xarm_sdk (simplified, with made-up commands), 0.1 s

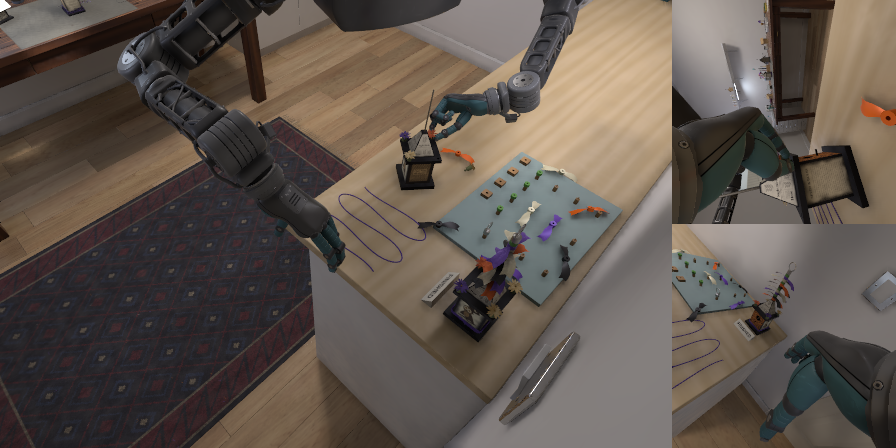R 412 -385 1016, 1 0 -100, 78 63 0, 96, tips 15 -12 123, 21 106 124, 4 106 125, -13 107 122. L 167 67 913, 19 -82 -54, 96 27 -7, 0, tips 15 -37 124, 16 -57 125, 6 -43 70, -10 -41 62. Base. Camera 815 -533 1612, -55 28 -79, 43 90 1
right.set_servo_cartesian([411.7, -385.1, 1016.0, 179.8, 0.4, 128.8])
right.set_gripper_position(850)
right.move_thumb(15.0, -12.1, 123.1)
right.move_index(21.1, 105.7, 124.2)
right.move_middle(4.0, 106.3, 125.3)
right.move_ring(-12.5, 106.7, 121.6)
left.set_servo_cartesian([166.9, 67.1, 913.2, -172.4, 57.1, 112.1])
left.set_gripper_position(0)
left.move_thumb(15.4, -36.7, 124.3)
left.move_index(16.4, -56.9, 125.3)
left.move_middle(6.5, -43.3, 70.2)
left.move_ring(-9.8, -41.2, 62.2)
base.move(0.0, 0.0, 0.0)

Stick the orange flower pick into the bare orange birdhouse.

right.set_servo_cartesian([411.8, -385.2, 1016.1, 179.8, 0.4, 128.8])
right.move_thumb(14.9, -12.0, 123.1)
right.move_ring(-12.6, 106.7, 121.6)
left.set_servo_cartesian([167.0, 66.8, 913.2, -172.5, 57.0, 112.1])
left.set_gripper_position(81)
left.move_thumb(15.4, -26.7, 124.3)
left.move_index(15.4, -67.0, 125.3)
left.move_middle(6.4, -43.3, 70.5)
left.move_ring(-9.8, -40.7, 62.6)
base.move(0.1, -0.2, 0.0)
